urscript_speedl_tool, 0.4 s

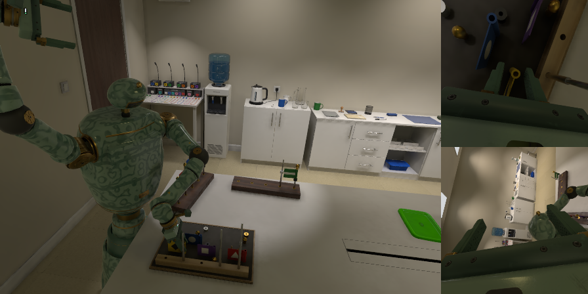R -451 7 873, 76 21 61, 19 84 -52, 110. L -129 848 880, 43 90 -1, -2 0 -100, 37. Base. Camera 901, 1 40 92, 100 -3 0

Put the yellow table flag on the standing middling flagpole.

speedl(in_tool([0.000, 0.000, 0.000, 0.00, 0.00, 0.00]), a=5) # right
rq_move(0) # right
speedl(in_tool([-0.001, -0.001, -0.001, 0.00, 0.00, 0.00]), a=5) # left
rq_move(255) # left
set_base([0.000, 0.000, 0.000])
